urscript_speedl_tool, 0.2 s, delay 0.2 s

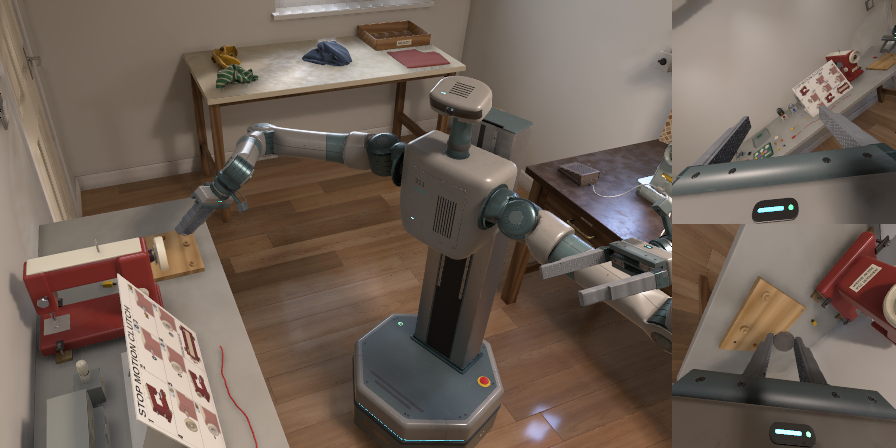R -421 1011 1339, -65 75 -9, -48 -50 -73, 39. L 412 636 713, -96 22 -18, -8 40 91, 128. Base. Camera 1149, 2 59 81, 100 -3 0

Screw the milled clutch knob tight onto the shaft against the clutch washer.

speedl(in_tool([0.080, 0.107, -0.054, -0.60, -0.35, -0.28]), a=5) # right
rq_move(198) # right
speedl(in_tool([-0.002, -0.001, 0.000, 0.00, 0.00, 0.00]), a=5) # left
rq_move(0) # left
set_base([0.000, 0.000, 0.00])
